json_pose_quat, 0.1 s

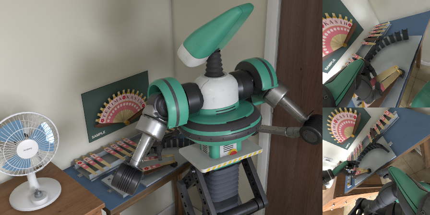R 180 -85 108, -17 96 -23, 85 2 -53, 96, tips 15 -12 123, 21 106 124, 4 106 125, -13 107 122, -28 104 102. L 302 127 61, -3 -5 -100, -96 27 1, 9, tips 18 -29 107, 18 -62 109, 7 -44 68, -10 -41 61, -22 -40 55. Base. Camera -1054 721 1015, 82 -38 -42, -44 -90 -6
{"right": {"position": [0.180, -0.085, 0.108], "rotation": [0.567, -0.654, -0.434, -0.249], "gripper": 0.096, "thumb": [0.015, -0.012, 0.123], "index": [0.021, 0.106, 0.124], "middle": [0.004, 0.106, 0.125], "ring": [-0.013, 0.107, 0.122], "little": [-0.028, 0.104, 0.102]}, "left": {"position": [0.302, 0.127, 0.061], "rotation": [0.024, 0.603, -0.797, 0.011], "gripper": 0.009, "thumb": [0.018, -0.029, 0.107], "index": [0.018, -0.062, 0.109], "middle": [0.007, -0.044, 0.068], "ring": [-0.010, -0.041, 0.061], "little": [-0.022, -0.040, 0.055]}, "base": [0.000, 0.000, 0.000]}

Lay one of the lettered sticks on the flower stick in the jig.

{"right": {"rotation": [0.567, -0.654, -0.435, -0.248]}, "left": {"position": [0.302, 0.127, 0.058], "gripper": 0.000, "thumb": [0.018, -0.032, 0.105], "index": [0.018, -0.057, 0.107], "ring": [-0.010, -0.040, 0.061], "little": [-0.021, -0.040, 0.055]}}
